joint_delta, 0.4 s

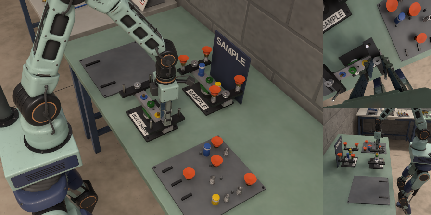R joints -11 22 -18 122 11 37 -7, 426 -32 972, 0 0 -100, -13 -99 0, 28. Torso joints 415. Base. Camera 32 -833 1935, 30 63 -72, 90 -43 0

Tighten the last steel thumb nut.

R406514391501572511928490 B500500500
